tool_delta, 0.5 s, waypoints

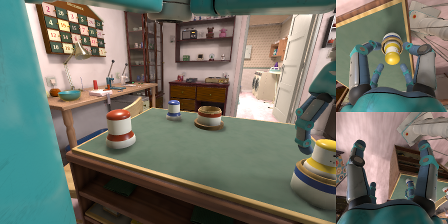R 357 -39 -127, 0 100 0, -58 0 81, 126, tips 0 -73 123, 72 0 123, 0 72 123, -72 0 123. L 253 120 209, 0 100 -1, 10 -1 -100, 63, tips 0 38 123, 38 0 123, 0 -38 123, -38 0 123. Base. Head 54 17. Camera 1200, 0 30 95, 100 0 0

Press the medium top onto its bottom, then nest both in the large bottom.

R500500500 L469433433500500500500t500500500i500500500m500500500r500500500 B500500500 E499500
